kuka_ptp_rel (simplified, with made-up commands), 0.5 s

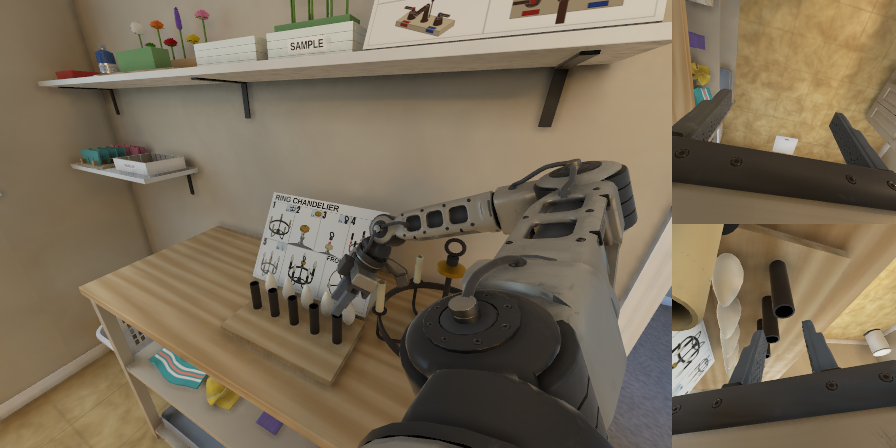R joints 63 113 -88 106 -60 43 128, 308 -511 974, 44 24 -87, -48 88 0, 40. L joints 149 14 -119 75 -34 98 -130, 398 66 1328, 0 0 -100, 0 100 0, 110. Torso joints 478. Base. Head -62 24. Camera 83 -82 1385, 43 -81 -41, -88 -47 0

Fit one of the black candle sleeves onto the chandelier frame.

R: PTP_REL {A1 0.29, A2 -0.61, A3 -1.89, A4 -0.13, A5 -0.14, A6 -1.55, A7 -0.53}
L: PTP_REL {A1 -0.06, A2 -0.06, A3 -0.01, A4 0.01, A5 -0.02, A6 -0.06, A7 0.03}
